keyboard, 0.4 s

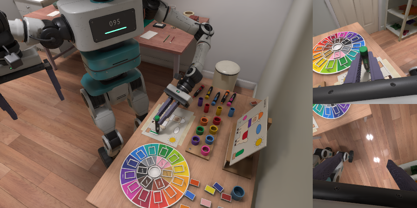R -378 423 438, 0 100 0, -81 0 -58, 128. L -5 667 580, -64 50 -59, -67 1 74, 19. Base. Camera 759, -2 70 72, 100 2 0

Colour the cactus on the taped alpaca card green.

L> a15 w11 x19
